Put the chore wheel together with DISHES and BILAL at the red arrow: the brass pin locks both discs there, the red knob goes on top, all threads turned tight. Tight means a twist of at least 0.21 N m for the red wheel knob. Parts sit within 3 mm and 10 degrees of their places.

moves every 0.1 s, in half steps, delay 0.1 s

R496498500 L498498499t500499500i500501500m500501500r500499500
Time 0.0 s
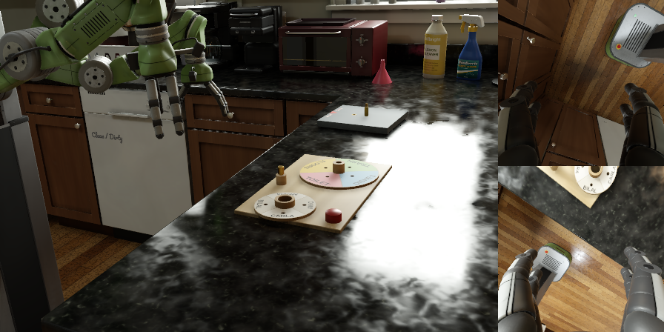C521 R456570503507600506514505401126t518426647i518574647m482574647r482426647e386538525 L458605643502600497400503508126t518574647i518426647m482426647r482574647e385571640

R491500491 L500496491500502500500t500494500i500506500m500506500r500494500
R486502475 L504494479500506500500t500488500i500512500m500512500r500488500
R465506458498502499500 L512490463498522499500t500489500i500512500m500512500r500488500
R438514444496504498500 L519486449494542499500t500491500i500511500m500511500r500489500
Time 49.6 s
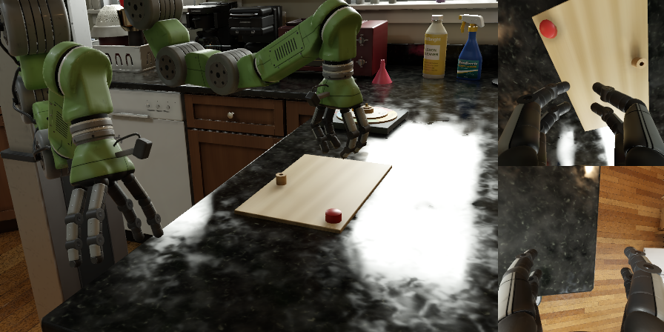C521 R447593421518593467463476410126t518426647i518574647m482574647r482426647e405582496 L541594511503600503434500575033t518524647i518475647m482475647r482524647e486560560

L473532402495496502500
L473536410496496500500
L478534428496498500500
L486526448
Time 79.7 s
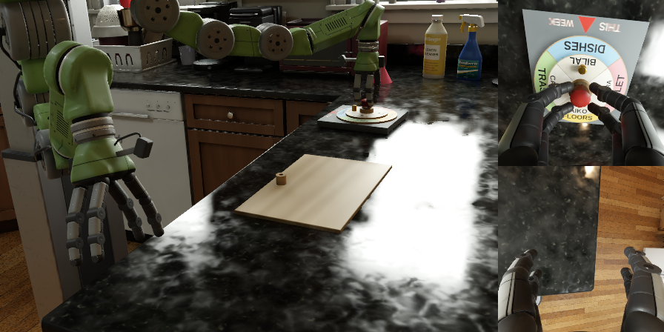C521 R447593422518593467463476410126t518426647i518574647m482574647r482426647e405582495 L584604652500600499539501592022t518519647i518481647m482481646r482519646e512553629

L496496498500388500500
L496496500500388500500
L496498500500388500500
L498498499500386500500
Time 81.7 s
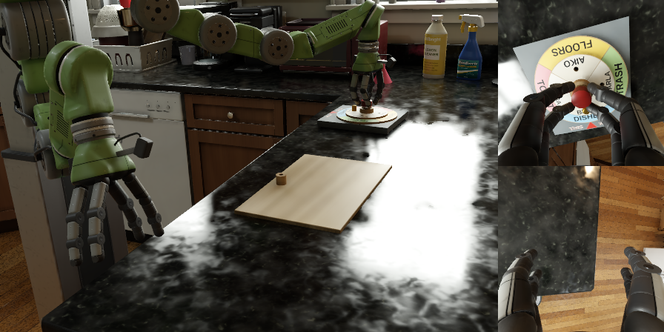C521 R447593422518593467463476410126t518426647i518574647m482574647r482426647e405582495 L584605652500600500427500432015t518516647i518484647m482484646r482516647e512556629

L496496500500538500500t501495500i500505500m500505500r500495500
L497498501501574498500t500495498i500506498m500506498r500493498
L498498499501598498500t500485492i500521489m500521489r500478489
L496498498500608500500t500477486i500532479m500532480r500467479
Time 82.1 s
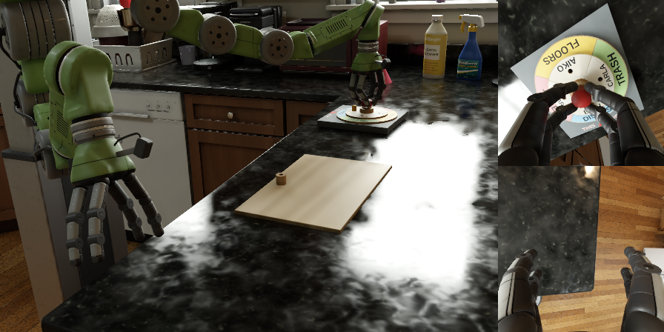C521 R447593421518593467463476410126t518426647i518574647m482574647r482426647e405582495 L584605652500600500407500463007t519512646i518488646m482489646r482513647e512556629

L496496498500612500500t500480489i500528483m500528483r500470482
L497494501500612500500i500528484m500527484
L496494500500612500500t498483490i500529483m500528483r500470482
L496494500498614499500t498486492i500528484m500526484
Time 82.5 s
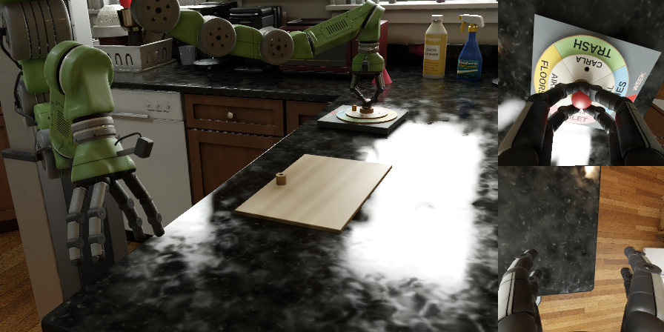C521 R447593421518593467463476410126t518426647i518574647m482574647r482426647e405582495 L584605652500600500410500543000t521504643i518491644m482492644r482510645e512556628

L496494500498612499500t498487493i500527485m500525485r500472484
L496494500501612498500t498488493i500526485r500473484
L497494501501614498500i500525485m500524486r500474485
L497494501500614500500t498489494i500524487m500523487r500475486
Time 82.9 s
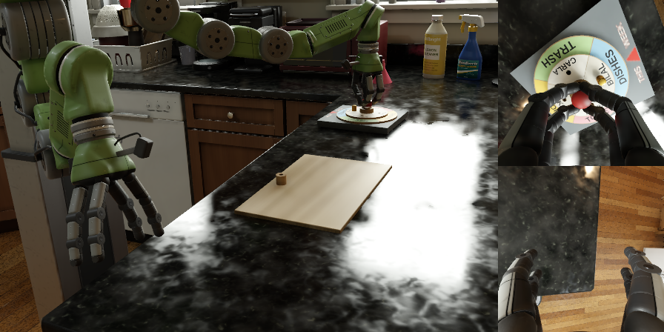C521 R447593422518593467463476410126t518426647i518574647m482574647r482426647e405582495 L584605652500600500471500596000t521504643i518491645m482492644r482510645e512555628

L497494501500612500500t498490494i500523487m500522487
L497494501501612498500m500522488r500476487
L497494501501612498500i500523488
L497494501501612498500t498490495m500521488
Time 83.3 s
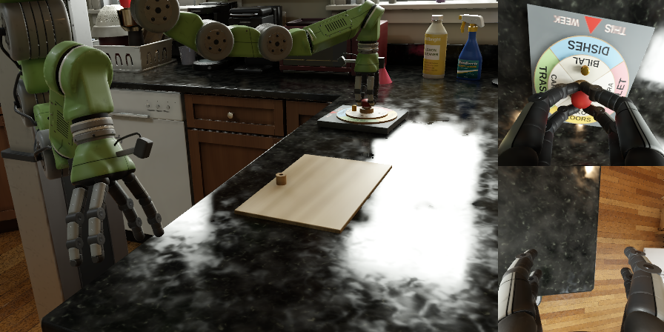C521 R447593421518593467463476410126t518426647i518574647m482574647r482426647e405582495 L584605652500600500551500586000t521504643i518491645m482492644r482510645e511553628

L499494502501614498500
L499494502501614498500
L499496502501612498500
L500496500500612500500t498491495i500522489m500521489r500477488
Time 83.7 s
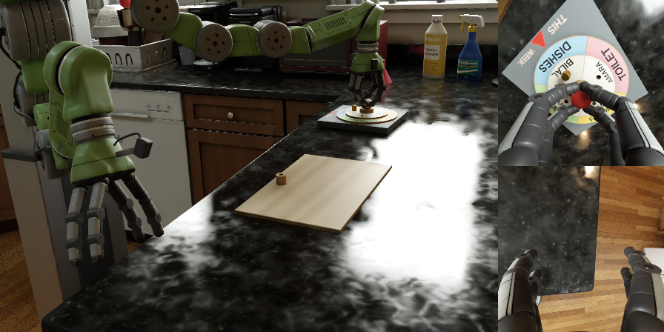C521 R447593421518593467463476410126t518426647i518574647m482574647r482426647e405582495 L584605652500600500598500519000t521505643i518491645m482491645r482510645e511551628

L500496500500612500500
L500496500501612498500
L498496499499614497500t498492495i500521489m500520489r500478488
L498496499498614499500i500520489
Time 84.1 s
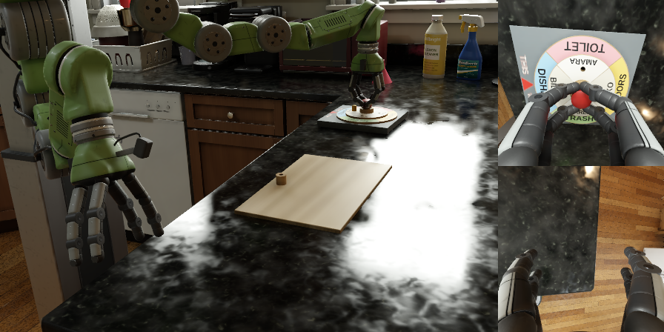C521 R447593422518593467463476410126t518426647i518574647m482574647r482426647e405582495 L584605652500600500574500433000t521505643i518491645m482491645r482510645e511547628

L498496499500612500500m500519490r500479489
L498496499501610498500t498491495i500521489m500520489r500478488
L498496499501604498500t498490494i500522488m500521488r500476487
L498496499500590500500t498489494i500523487m500522487
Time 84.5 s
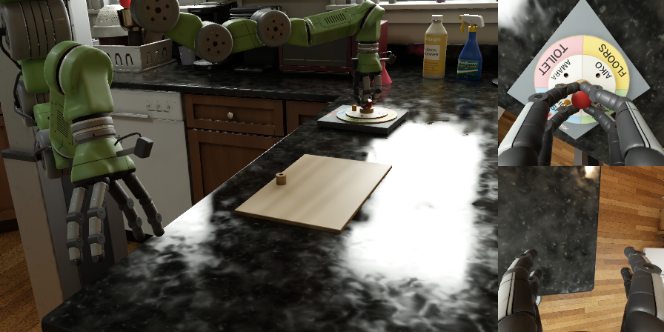C521 R447593422518593467463476410126t518426647i518574647m482574647r482426647e405582495 L584605652500600500511500401000t520505643i518491645m482492645r482511645e511543628

L498496499500556500500
Lr500475486
hold
hold
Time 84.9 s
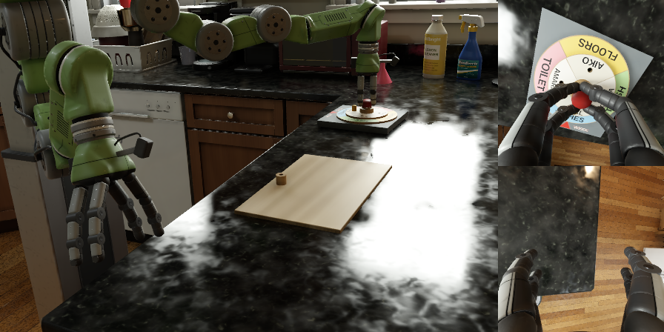C521 R447593422518593467463476410126t518426647i518574647m482574647r482426647e405582495 L584605652500600500478500402000t520505643i518491645m482492644r482511645e511541628

Lt499491495i500521489m500520489r500477488
L496494498t499500500i500509496m500509496r500489495e500506500
Lt499510503i500495501m500495501r500503500e498510499
L497492496498494499500t498513503i500490502m500490502r500508501
L497492496500462500500t498513503i500489502m500489502r500508501
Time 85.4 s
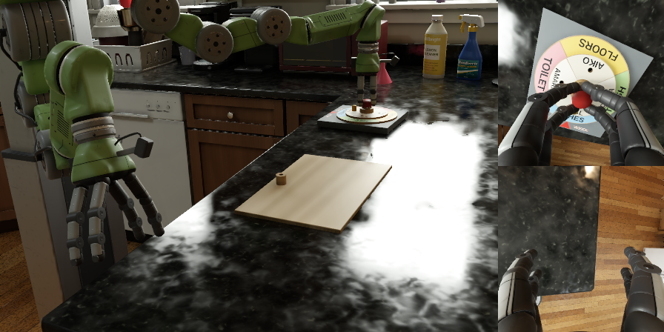C521 R447593422518593467463475410126t518426647i518574647m482574647r482426647e405582495 L584605652500600500479500402004t520510644i518490645m482490645r482513646e511542628

L498494499500426500500t498509502i500491502m500490502r500507502
L496500498500402500500t499502501i500497501m500496501r500503501
L496500500500392500500t500499500m500500501r500500501
L496500500500388500500i500501500m500502500r500499500
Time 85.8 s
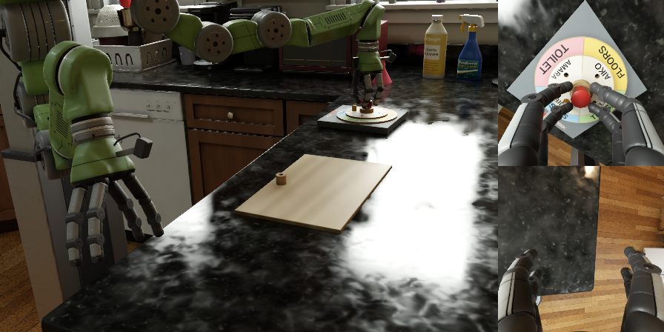C521 R447593421518593467463476410126t518426647i518574647m482574647r482426647e405582495 L585605652500600500534500406024t518520647i518480647m482480647r482520647e511544628

L496498500500388500500r500499499
L496498498500388500500
L496498498500388500500
L496498498499388502500
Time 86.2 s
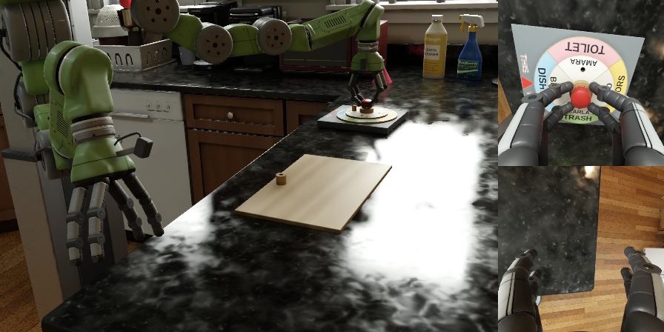C521 R447593422518593467463476410126t518426647i518574647m482574647r482426647e405582495 L584605652501600500592499462022t519519647i518481647m482481647r482519646e511549628

L496498498499388502500
L496498498500386500500
L498496499502388501500
L496496500500388500500
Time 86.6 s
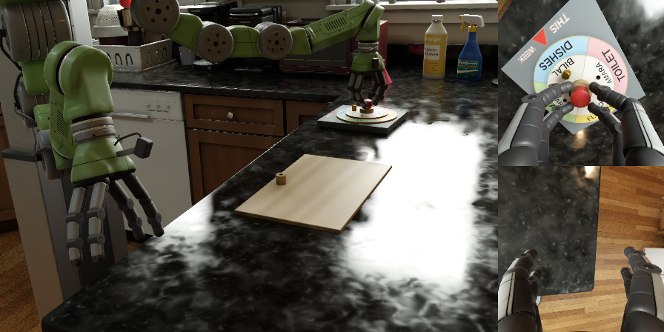C521 R447593422518593467463476410126t518426647i518574647m482574647r482426647e405582495 L584605652500600500585500552022t519519647i518481647m482481647r482519646e511553628

L496496498500388500500
L496500498499386502500
L498496499500388500500
L496496500500388500500
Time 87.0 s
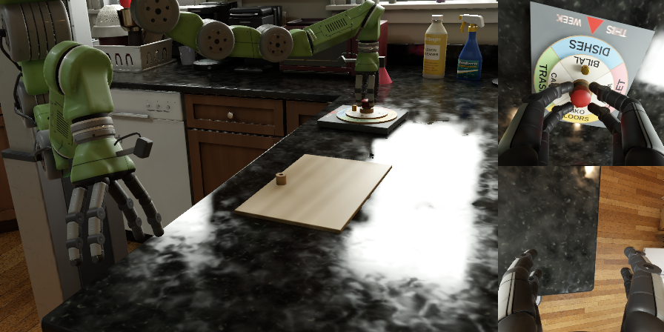C521 R447593422518593467463476410126t518426647i518574647m482574647r482426647e405582495 L584605652500600500529500596022t519519647i518481647m482481647r482519646e512554629

L496498498500388500500
L498498499500388500500
L496498498500388500500
L496498500500388500500
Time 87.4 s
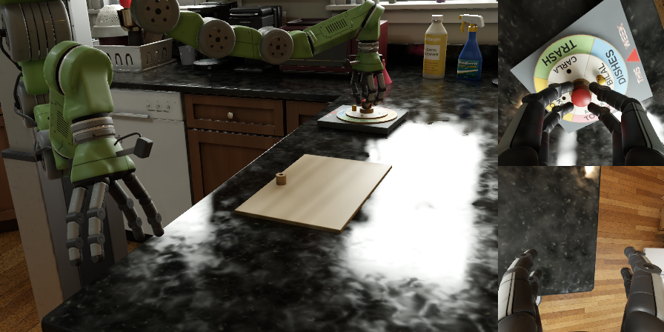C521 R447593422518593467463476410126t518426647i518574647m482574647r482426647e405582495 L585605652500600500448500586022t519519647i518481647m482481647r482519646e512556629

L496496498500388500500
L496496498500386500500
L496496498500388500500
L496498500500388500500
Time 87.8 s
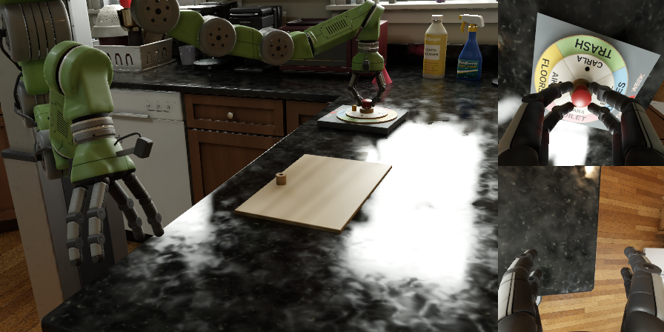C521 R447593422518593467463476410126t518426647i518574647m482574647r482426647e405582495 L584605652500600500402500519022t519519647i518481647m482481647r482519646e512556629

L496498500500388500500
L498498499500396500500
L496498498500410500500
L496496498500446500500
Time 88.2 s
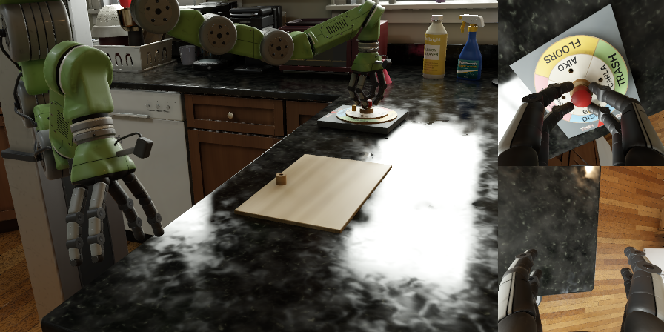C521 R447593422518593467463476410126t518426647i518574647m482574647r482426647e405582495 L584605652499600500417499444022t519519647i518481647m482481647r482519646e512556629

L496498498500480500500
hold
hold
Lt500497500i500504500m500504500r500498501
Lt500495500i500506500m500506500r500496501
